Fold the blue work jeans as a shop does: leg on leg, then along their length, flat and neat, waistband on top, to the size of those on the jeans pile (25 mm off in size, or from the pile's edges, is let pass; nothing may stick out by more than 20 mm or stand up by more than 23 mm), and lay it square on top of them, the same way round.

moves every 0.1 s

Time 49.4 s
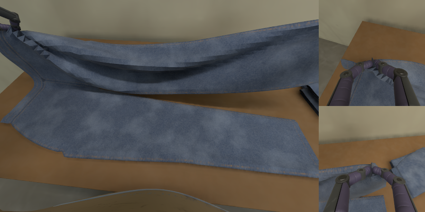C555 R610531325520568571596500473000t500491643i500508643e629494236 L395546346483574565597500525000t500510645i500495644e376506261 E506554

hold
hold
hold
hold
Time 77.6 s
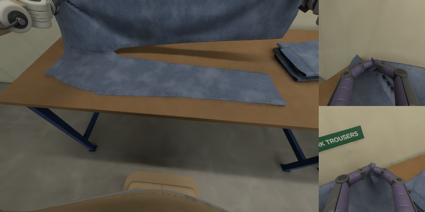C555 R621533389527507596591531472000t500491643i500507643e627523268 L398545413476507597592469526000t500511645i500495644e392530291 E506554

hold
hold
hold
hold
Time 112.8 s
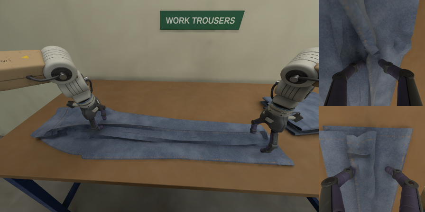C537 R600607331500600500494500400060t500460646i500537646e611524279 L440604353501595531505469595025t500522645i500479645e405526290 E503535

R499496498t500504500i500494500 Lt500492498i500511497
R500496499i500507502 Lt500500501i500499502
R500496499t500495502i500511503e495497502 Lt500492498i500511497
R500496499e495496501 L499500499t500500502i500498502
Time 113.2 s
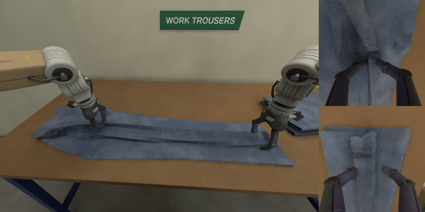C537 R600606331500600500494500400048t500466646i500531646e611523279 L440604353501595531505469595016t500517645i500484645e406526290 E503535

R499496499t500501500i500499500 Lt500493498i500511496
R499496499t500507498i500487497 Lt500501501i500498502
R500496499t500505500i500495500 L500499499t500490496i500515494
R500496499t500511498i500486497 Lt500479490i500528484
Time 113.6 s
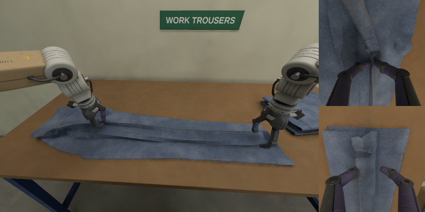C537 R600604331500600500495500400038t500471645i500525645e610522279 L440604353502595531505469595004t500512644i500491644e405526290 E503535

R500496499t500503501i500500501 L500500499t500471482i500539471
R500496500t500505499i500492499 Lt500473483i500537472
Rt500498501i500503502
R499497499t500505499i500493499 L500499499
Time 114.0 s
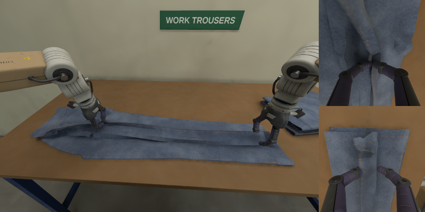C537 R600603331500600500494500400027t500476645i500520645e610522279 L440605353501595531505469595000t500509643i500493643e406526290 E503535

R500497499t500503501i500500501
R500497500t500509498i500487496 L500499499
R500498500t500502501i500500501
R499499500t500505499i500493498
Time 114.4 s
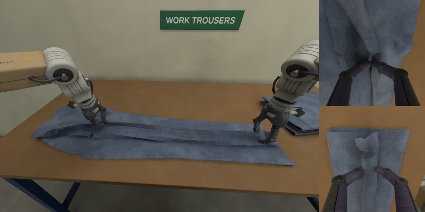C537 R600603332500600500495500400015t500482645i500513644e609521279 L440605354501595531505469595000t500509643i500493643e406526290 E503535

R499499500t500512495i500483493
R500498500t500503499i500496499
R500498500t500511495i500484493
R500498500t500521489i500472482
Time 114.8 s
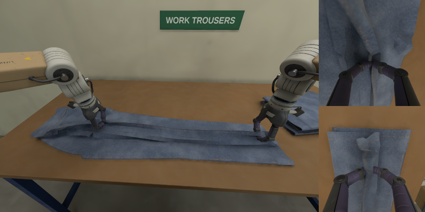C537 R600603333500600500495500400002t500488643i500507643e608521280 L440605353501595531505469595000t500509643i500493643e406526290 E503535

R500498500t500527484i500465474 L500499499
R500498500
Rt500526484
R500499500i500464474
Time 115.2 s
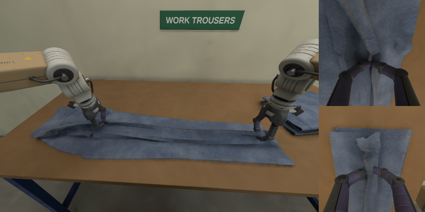C537 R600602333500600500494500400000t500490643i500506642e607522280 L440605354501595531505469595000t500509643i500493643e406526290 E503535

R500498500
Rt500526484
hold
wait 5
R500499499
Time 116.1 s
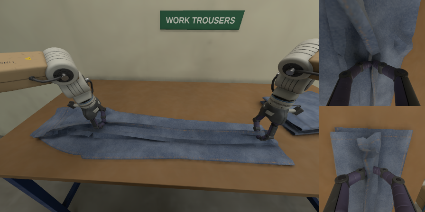C537 R600602334500600500495500400000t500490643i500506643e607522280 L440605354502595531505469595000t500509643i500493643e406526290 E503535

hold
hold
hold
R500497498503500500500 L499495496501500499500
R500495498505500499500 L499491493502500499500
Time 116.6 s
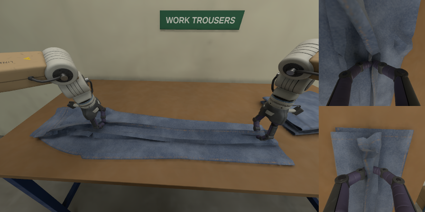C537 R600602334500600501494501400000t500490643i500506643e608521279 L440604353502595531505469595000t500509643i500493643e405526290 E503535

R500493497506500499500 L499488491503499500500
R500493497507500500500 L499487491504499500500
R501493498508500500500 L499486491504500500500
R501492498508500499500 L499485491504500500500
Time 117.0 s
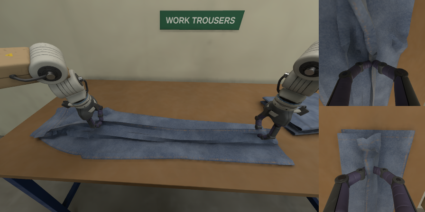C537 R601600334500599510495510401000t500490643i500506643e615520274 L439600350502593536504464593000t500509643i500493643e401524287 E503535

R500490498509500499500 L499484491504500499500
R500490499510500500500 L499484491505500499500
R500489499510500500500 L499483492505500500500
R501489498510500499500 L499483493505500500500
